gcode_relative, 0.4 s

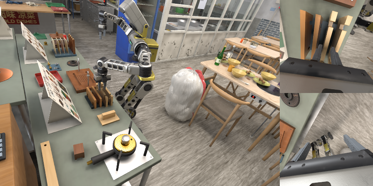R 340 -311 1075, 0 0 -100, -36 -93 0, 110. L 372 369 911, 0 0 -100, -94 -35 0, 28. Base. Camera 433 1355 1603, -28 -77 -58, -96 23 16

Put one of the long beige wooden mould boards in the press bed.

T2 G91 G1 X1.2 Y-0.9 Z-29.6 A-0.3 B0.0 C-0.2 S28.4
